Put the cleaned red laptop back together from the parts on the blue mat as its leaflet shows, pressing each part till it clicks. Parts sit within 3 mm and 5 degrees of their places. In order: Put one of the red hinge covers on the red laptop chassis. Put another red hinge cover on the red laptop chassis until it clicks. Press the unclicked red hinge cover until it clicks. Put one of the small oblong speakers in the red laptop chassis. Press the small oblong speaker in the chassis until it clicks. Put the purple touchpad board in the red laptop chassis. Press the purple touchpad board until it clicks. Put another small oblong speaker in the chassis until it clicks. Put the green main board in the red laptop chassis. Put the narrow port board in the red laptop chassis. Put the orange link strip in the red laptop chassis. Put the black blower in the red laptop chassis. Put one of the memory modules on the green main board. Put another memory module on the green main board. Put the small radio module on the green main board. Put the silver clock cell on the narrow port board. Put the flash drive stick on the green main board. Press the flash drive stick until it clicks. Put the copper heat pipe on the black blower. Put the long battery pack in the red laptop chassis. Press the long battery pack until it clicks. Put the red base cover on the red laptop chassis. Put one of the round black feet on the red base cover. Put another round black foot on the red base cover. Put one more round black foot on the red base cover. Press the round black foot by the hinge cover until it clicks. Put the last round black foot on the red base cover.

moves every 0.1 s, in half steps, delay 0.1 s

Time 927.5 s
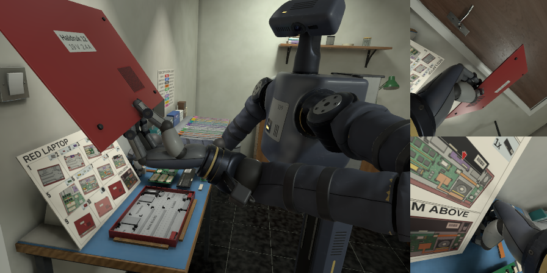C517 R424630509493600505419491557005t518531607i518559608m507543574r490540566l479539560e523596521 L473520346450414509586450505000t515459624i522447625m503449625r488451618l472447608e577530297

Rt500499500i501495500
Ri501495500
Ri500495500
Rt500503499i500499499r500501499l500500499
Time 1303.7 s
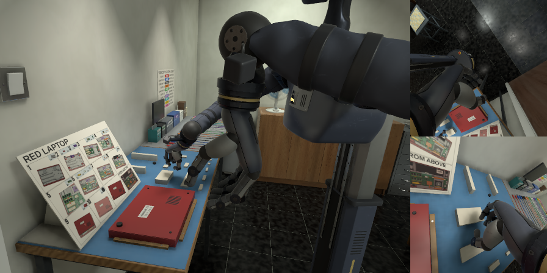C517 R471615503500600499436500577015t517525606i517568607m506543574r490540566l478539560e531547546 L501548334436576511425435514031t515476624i521430625m504431625r488431622l472428610e579510300

R539506598500524500500e547472551
R539504598500522500500
R539504598500522500500
R538506599500524500500
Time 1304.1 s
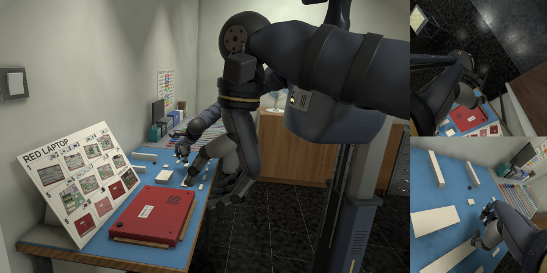C517 R478615525499600500451500587015t517525606i517568607m506543574r490540566l478539560e541541558 L501548334436576511425435514031t515476624i521430625m504431625r488431622l472428610e579510300

R536508598501524498500
R537508596501522498500
R537510596500522500500
R539512598500524500500
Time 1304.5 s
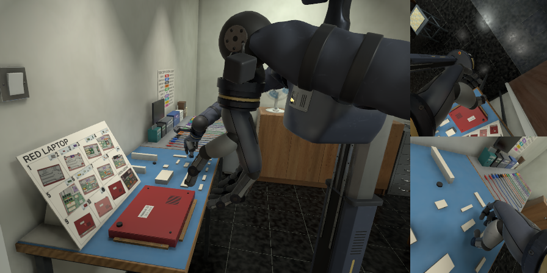C517 R486617547500600500467500594015t517525606i517568607m506543574r490540566l478539560e551534566 L501548334436576511425435514031t515476624i521430625m504431625r488431622l472428610e579510300

R538514595500524500500
R536518591500522500500
R531522581500518500500
R524524564501514498500
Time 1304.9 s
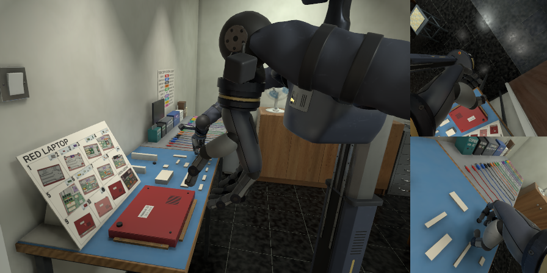C517 R493621568499600500484500599015t517525606i517568607m506543574r490540566l478539560e558528570 L501548334436576511425435514031t515476624i521430625m504431625r488431622l472428610e579510300

R517526541501510498500e500498500
R508526519
R501518506500502500500
hold
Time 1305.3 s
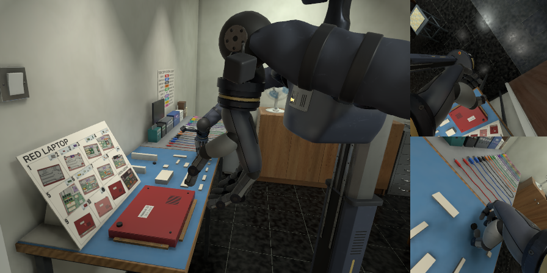C517 R496627575500600500490500599015t517525606i517568607m506543574r490540566l478539560e558528570 L501548334436576511425435514031t515476624i521430625m504431625r488431622l472428610e579510300

R500502500 L500500500
hold
hold
hold
R500508497
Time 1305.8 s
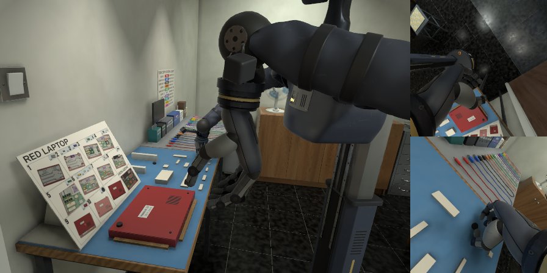C517 R496627576500600500490500600015t517525606i517568607m506543574r490540566l478539560e558529570 L501548334436576511425435514031t515476624i521430625m504431625r488431622l472428610e579510300

R498516496
R500516497502500501500
R500512500
hold
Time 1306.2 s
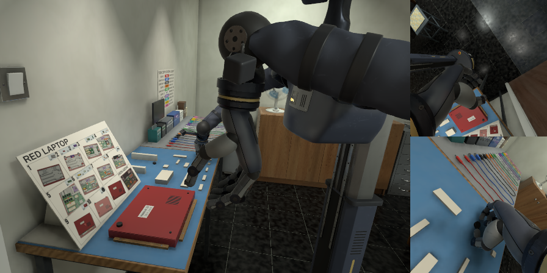C517 R496630575500600500490500600015t517525606i517568607m506543574r490540566l478539560e557531569 L501548334436576511425435514031t515476624i521430625m504431625r488431622l472428610e579510300

R500502500
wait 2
Rt501504500i501496500
Rt501505500
Ri500496500
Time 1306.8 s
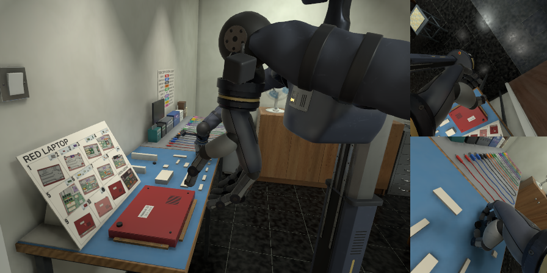C517 R496631575500600500490500600014t517526606i517567607m506543574r490540566l478539560e557531569 L501548334436576511425435514031t515476624i521430625m504431625r488431622l472428610e579510300

Ri500496500
Rt500502500i500496500
Ri501496500
Rt500503500i501496500
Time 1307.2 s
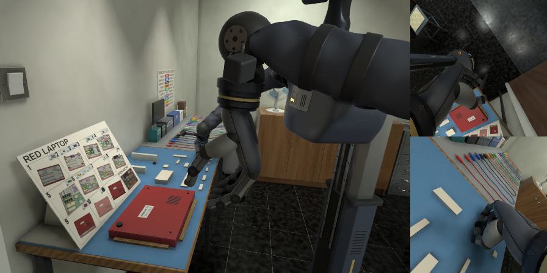C517 R496631575500600500490500600006t518531606i518561607m506543574r490540566l478539560e557531569 L501548334436576511425435514031t515476624i521430625m504431625r488431622l472428610e579510300

Rt500503500i501496500
Rt500500499i500499499
Rt500503498i500497498m500500498r500501498l501501498
Rm500500497r500500497
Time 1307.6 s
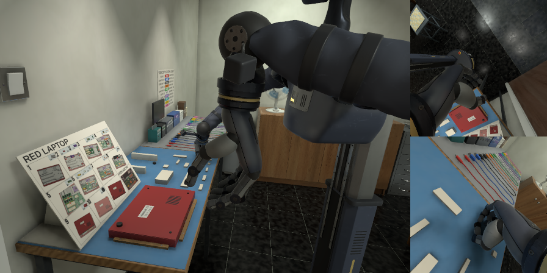C517 R496631575500600500490500600005t518531606i519560608m506543574r490540566l478539560e557531569 L501548334436576511425435514031t515476624i521430625m504431625r488431622l472428610e579510300

Rt500505498i500496498m500500497r500500497l501500497
Ri501495498m500500497r500500497l500500497
Rt500502499i500497499m500500497r500500497
Rm500500497r500500497l500500498
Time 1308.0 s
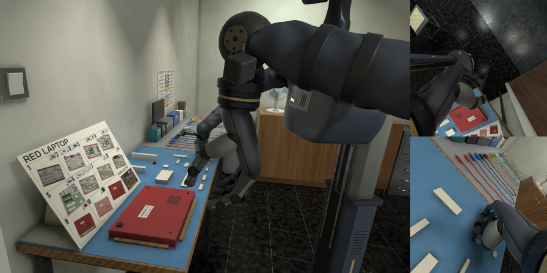C517 R496631575500600500490500600004t518532606i518560608m507543570r490540562l479539556e557531569 L501548334436576511425435514031t515476624i521430625m504431625r488431622l472428610e579510300

R500500500m500500497r500501498l500501498
R500490500m500501498
R498476496
R491464483500498500500r500501499
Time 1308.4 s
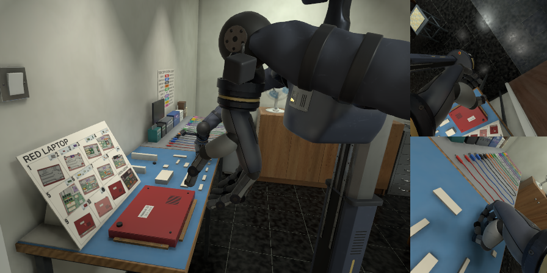C517 R496629575500600500490500600004t518532606i518560608m507544567r490541560l478540554e558530570 L501548334436576511425436514031t515476624i521430625m504431625r488431622l472428610e579510300

R484458465500494500500
R471460443500490500500
R461468422500488500500
R457476412500488500500
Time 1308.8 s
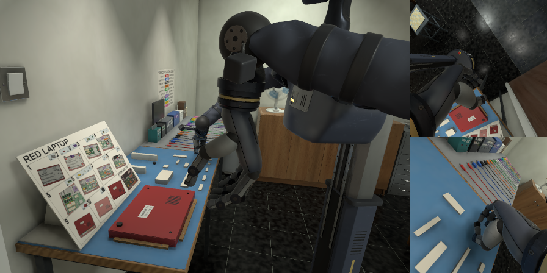C517 R491620565499600500485500599005t518532606i518560608m507544566r490542559l478540554e556530569 L501548334436576511425435514031t515476624i521430625m504431625r488431622l472428610e579510300

R456480409500486500500
R455484408500486500500e455530473
R456488406500486500500e449530468
R456490406500486500500
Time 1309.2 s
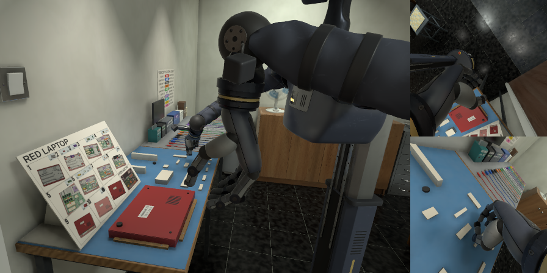C517 R482616544499600500475499597005t518532606i518560608m507544566r490542559l478540554e547536563 L501548334436576511425435514031t515476624i521430625m504431625r488431622l472428610e579510300

R455492408498486499500
R453494406498488499500
R455496408500488500500
R455496408502486501500
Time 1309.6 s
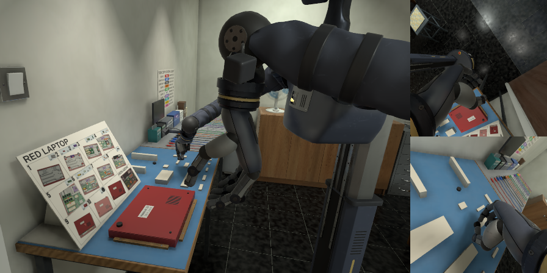C517 R474615526500600500466500594005t518532606i518560608m507544566r490542559l478540554e538543555 L501548334436576511425435514031t515476624i521430625m504431625r488431622l472428610e579510300

R456498406500486500500e447522442
R456500406500486500500e447518437
R455500408500486500500e450516434
R455502408499486502500e453516429
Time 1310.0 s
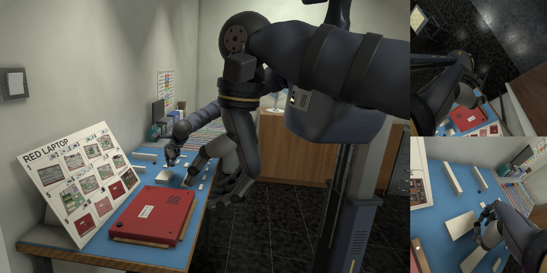C517 R464614502500600500455500589005t518532606i518560608m507544566r490542559l478540554e524549538 L501548334436576511425435514031t515476624i521430625m504431625r488431622l472428610e579510300

R455504408499486502500e456514426
R456506409500486500500e460510424
R460508414500488500500e464508425
R466510429499490502500e474506435
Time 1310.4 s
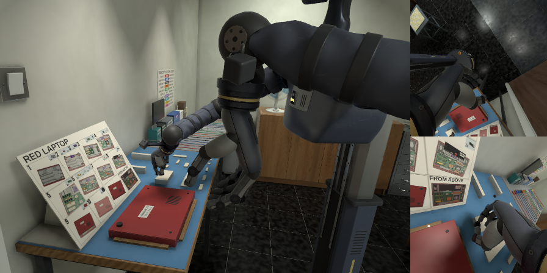C517 R455615481500600500446500584005t518532606i518560608m507544566r490542559l478540554e516551520 L501548334436576511425436514031t515476624i521430625m504431625r488431622l472428610e579510300

R476514446499492502500t500503499i501496498e482506448
R486518469500494503500i501495498m500500499r500501499l500501499
R494520488m500500498r500501498
Rt500502499i500497499m500500499r500500499
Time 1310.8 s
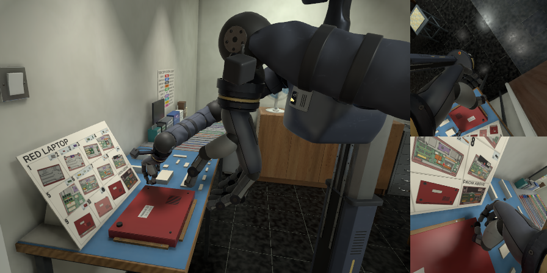C517 R450619471499600500442499581005t517532607i518560608m507544566r490542559l478541553e514553512 L501548334436576511425435514031t515476624i521430625m504431625r488431622l472428610e579510300

R500504500l501499500
Rm500500501r500500501l501499501
hold
hold
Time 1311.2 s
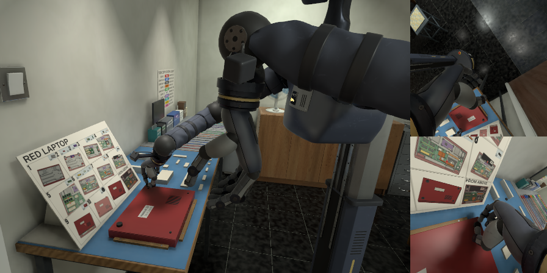C517 R450620471499600500442499581005t517532607i518560608m507544566r490542559l479540553e514553512 L501548334436576511425435514031t515476624i521430625m504431625r488431622l472428610e579510300

R500506503501500498500
R499514504
R500516503
R500514500
R500512500
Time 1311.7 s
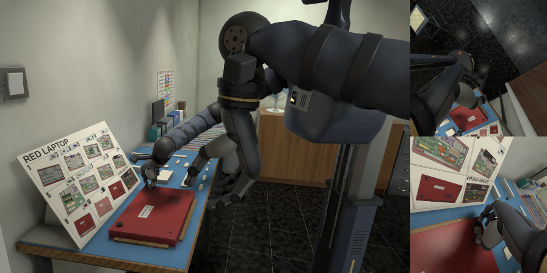C517 R450623472500600501442499581005t517532607i518560608m507544566r490542559l479540553e515554511 L501548334436576511425435514031t515476624i521430625m504431625r488431622l472428610e579510300

R500512500t501503498i501496498m500500501
R500516500t501504498i501495498
R500518500t501505498m500500499r500500499l500501499
R499522502i501494498m500500498r500500498
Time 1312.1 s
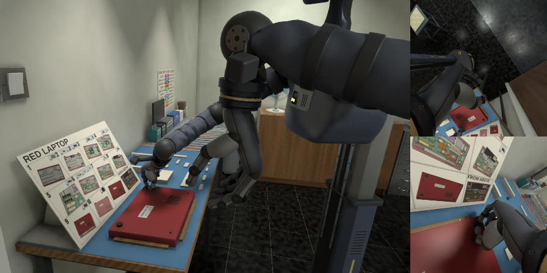C517 R450623471499600501442499581005t517532606i518560607m507544567r490542559l479540553e515554510 L501548334436576511425435514031t515476624i521430625m504431625r488431622l472428610e579510300

R500524503t501506498i501493498m500500497l500501498
Rr499501498
Rm500501498
hold
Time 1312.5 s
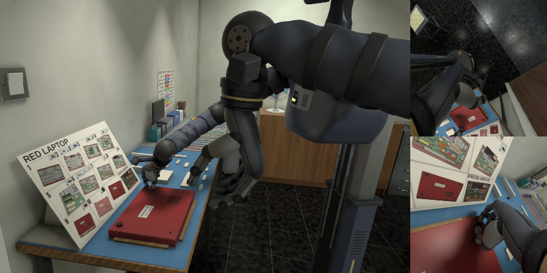C517 R450624471499600501442499581005t517533606i518560607m507545563r490543556l478542551e515555510 L501548334436576511425435514031t515476624i521430625m504431625r488431622l472428610e579510300

hold
R499506502t501503499i501496499
R499490502t499500500i500499500m500499501
R499480502t500498500i500501500
R499474502t500497501i500503500
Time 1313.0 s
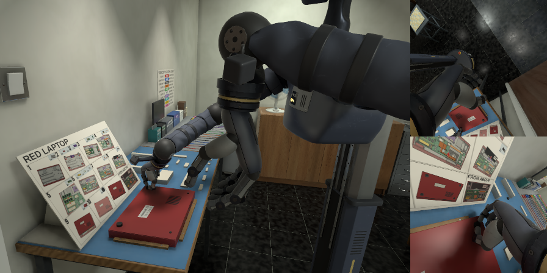C517 R450623471500600501442499581005t517532606i518560607m507545563r490543556l478542551e515555511 L500548334436576511425436514031t515476624i521430625m504431625r488431622l472428610e579510300

R502482501t500497500i499505500m500500503r500499502l500499501
Rt500498500m500499506r500500504l500500503
R500500500m500500506r500498506l500499504
Rm500500506r500499503l501497504
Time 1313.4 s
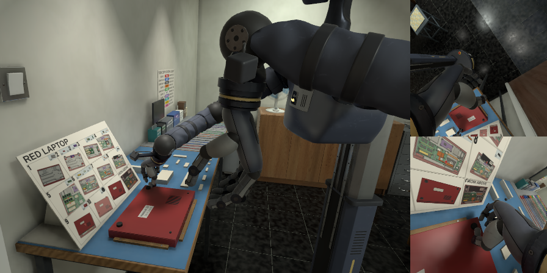C517 R450620472500600501442499581010t517529606i518565607m507544569r490542560l478541554e514553512 L501548334436576511425435514031t515476624i521430625m504431625r488431622l472428610e579510300

R500500503t500496500i499504500m500500505r500500502l501498504
R509492514500506500500r500500502l501499503
R520484530500512500500e504492528
R532484550500518500500r500500502l500500502
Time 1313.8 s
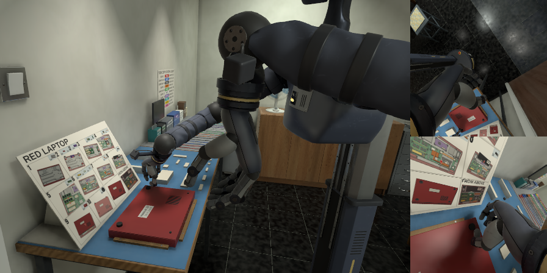C517 R452618475500600501446499584016t517525606i517569607m507544574r490541563l479539558e515553515 L501548334436576511425435514031t515476624i521430625m504431625r488431622l472428610e579510300

R542488567500524500500r500500502
R548492579500530500500
R551492584500532500500r500499501
R553494586501532498500e535494562
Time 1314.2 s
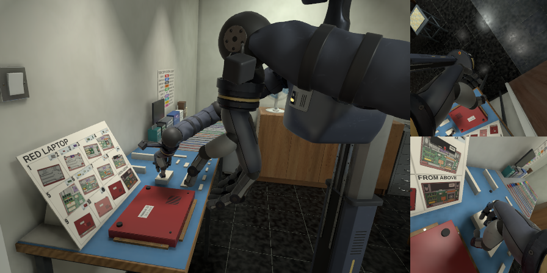C517 R460616489499600501462499592016t517525606i517569607m507544574r490541565l478539560e519553525 L501548334436576511425435514031t515476624i521430625m504431625r488431622l472428610e579510300

R553496586501532498500r500499501e536490558
R551498584500532500500e542492557
R553500586498532499500e543492556
R553500586500532497500e544488554
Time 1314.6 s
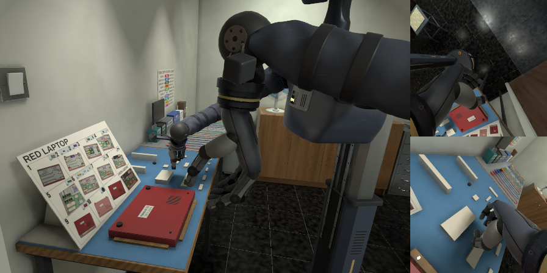C517 R471615509499600501485499599016t517525606i517569607m507544574r490540566l478539560e528552539 L501548334436576511425436514031t515476624i521430625m504431625r488431622l472428610e579510300

R553500586500532500500e545484550
R553502586500532500500
R553504586501532498500
R552504583501532498500
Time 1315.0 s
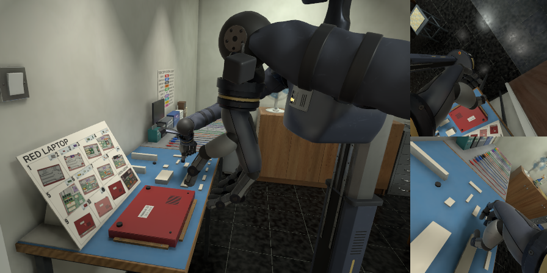C517 R482615528500600501510500599016t517525606i517569607m507544574r490540566l478539560e538548551 L501548334436576511425435514031t515476624i521430625m504431625r488431622l472428610e579510300

R551504584500532500500
R553506586500532500500
R553508586500532500500
R553510586500530500500e537462534
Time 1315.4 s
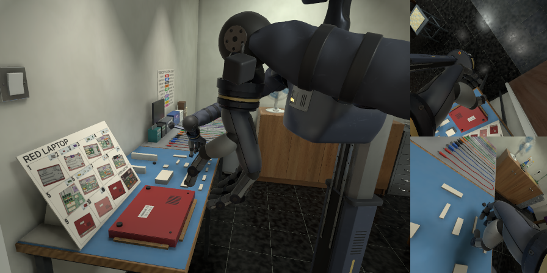C517 R494617550500600501537499593016t517525606i517569607m507544574r490540566l478539560e550542562 L501548334436576511425435514031t515476624i521430625m504431625r488431622l472428610e579510300

R551512584500530500500
R549514580498530499500
R547518574498528499500
R539522560500522500500
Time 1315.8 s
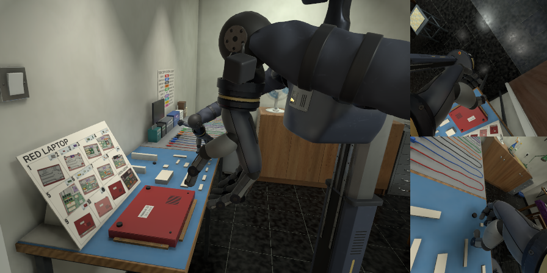C517 R504620566500600500555500584016t517525606i517569607m507544574r490540566l478539560e556536567 L501548334436576511425435514031t515476624i521430625m504431625r488431622l472428610e579510300

R526526545500516500500
R515526524500510500500
R506522509
R502512501
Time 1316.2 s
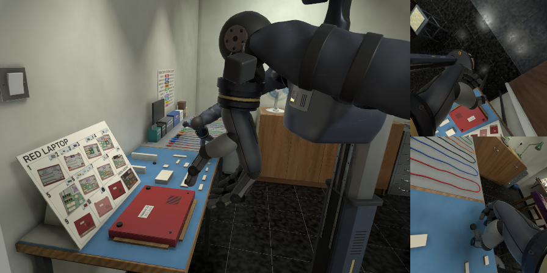C517 R508626575500600500564500577016t517525606i517569607m507544574r490540566l478539560e558535568 L501548334436576511425435514031t515476624i521430625m504431625r488431622l472428610e579510300

R501504498
hold
hold
hold
R500510497
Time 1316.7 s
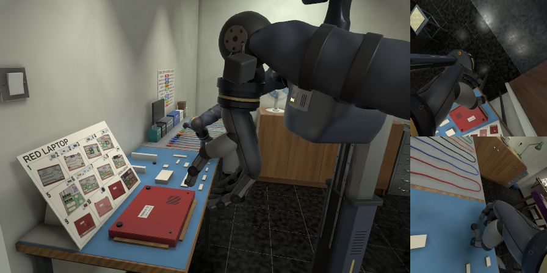C517 R509626574500600500563500577016t517525606i517569607m507544574r490540566l478539560e558536568 L501548334436576511425435514031t515476624i521430625m504431625r488431622l472428610e579510300

R500520497
R500522497
R500518500
R500510500
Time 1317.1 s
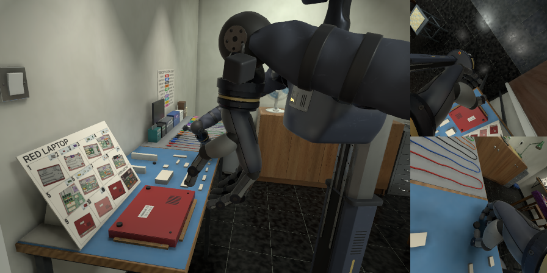C517 R508631574500600500563500577016t517525606i517569607m507544574r490540566l478539560e557539566 L501548334436576511425435514031t515476624i521430625m504431625r488431622l472428610e579510300

hold
hold
Rt500504500i500496500
Rt500505500
Ri500496500
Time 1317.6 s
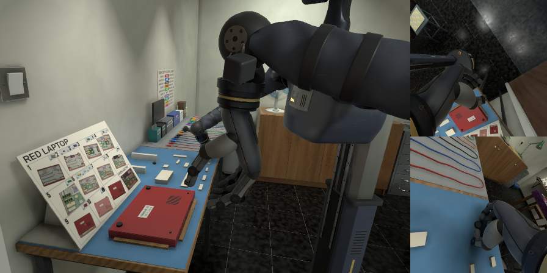C517 R508631574500600500563500577013t517527606i517567607m507544574r490540566l478539560e557539566 L501548334436576511425435514031t515476624i521430625m504431625r488431622l472428610e579510300

Ri500495500
Rt500501500
Rt500502500i500495500
Rt500503500i500495500
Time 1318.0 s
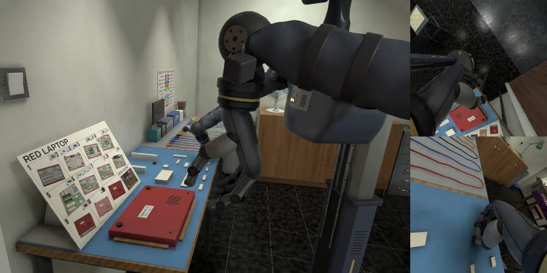C517 R508631574500600500563500577007t517530606i518561608m507544574r490540566l478539560e557539566 L501548334436576511425435514031t515476624i521430625m504431625r488431622l472428610e579510300

Rt500503500
Rt500500499i500499499
Rt501502498i501497498m500500499r500500498l501500499
Rt501503498m500500497r500500497l501500497
Rt501504499i501496499
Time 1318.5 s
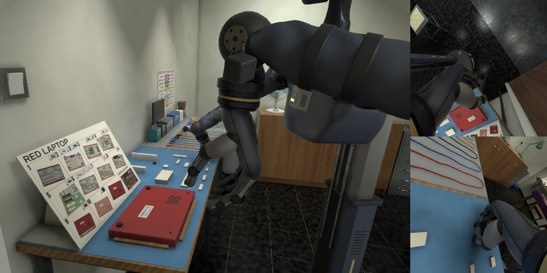C517 R508631574500600500563500577005t517531606i518559607m507544574r490540566l478539559e557539566 L501548334436576511425435514031t515476624i521430625m504431625r488431622l472428610e579510300

Ri500495498m500500497r500500497l501500497
Rt500504498m500500497r500500497
Rt500505497i501494497m500500497l501501498
R502500501i501493497m500500497r500500497l500500498
